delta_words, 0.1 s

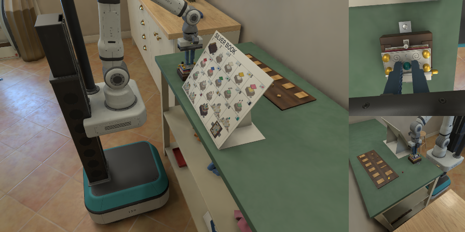R 72 575 1102, 0 100 -1, -95 0 -30, 14. Base. Camera 1506, 0 64 77, 100 1 0

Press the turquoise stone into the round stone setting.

R right 0 tipaway 0 open 8 B500500500
